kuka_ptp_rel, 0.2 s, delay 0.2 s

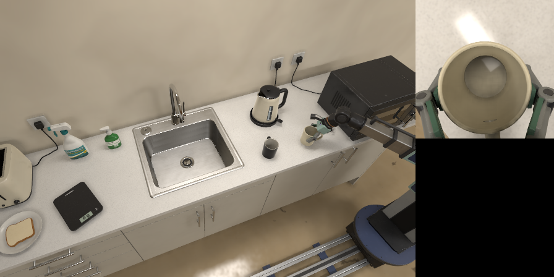R joints 56 100 69 123 8 -71 163, 501 -603 64, 38 -32 -87, -64 -77 0, 77. Torso joints 574. Base. Camera 1450 -12 1246, -28 -55 -79, -89 45 0

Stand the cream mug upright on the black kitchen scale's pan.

PTP_REL {A1 -1.68, A2 1.36, A3 18.9, A4 18.4, A5 0.31, A6 -1.44, A7 -0.57}
GRIP(67.3)
